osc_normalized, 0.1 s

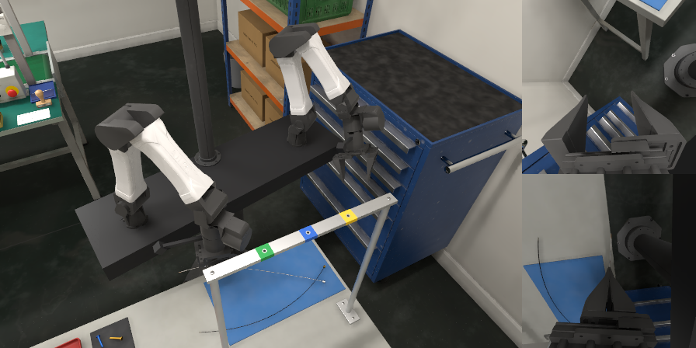R 285 -216 68, -3 0 -100, -92 38 3, 0. L 325 317 112, 49 -13 -86, -76 -56 -35, 75. Camera 817 -398 951, -57 41 -71, 58 81 0

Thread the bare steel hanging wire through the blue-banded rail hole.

[0.018, 0.010, 0.047, 0.023, -0.041, 0.002, 1.00, 0.000, 0.000, 0.000, 0.000, 0.000, 0.000, -1.00]
